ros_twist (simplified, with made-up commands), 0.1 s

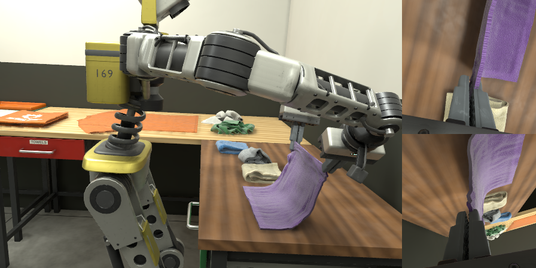R 483 -270 960, -7 71 -70, -100 0 9, 3. L 479 -25 941, -12 -26 -96, -99 0 13, 3. Base. Camera 173 -966 1184, 2 97 -22, 100 -1 5

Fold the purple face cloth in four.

right_twist: {linear: {x: 0.014, y: 0.000, z: -0.046}, angular: {x: 0.01, y: -0.21, z: 0.02}}
right_gripper: {position: 0.002}
left_twist: {linear: {x: 0.016, y: -0.001, z: -0.050}, angular: {x: 0.00, y: -0.25, z: -0.01}}
left_gripper: {position: 0.001}
cmd_vel: {linear: {x: 0.000, y: 0.000}, angular: {z: 0.00}}
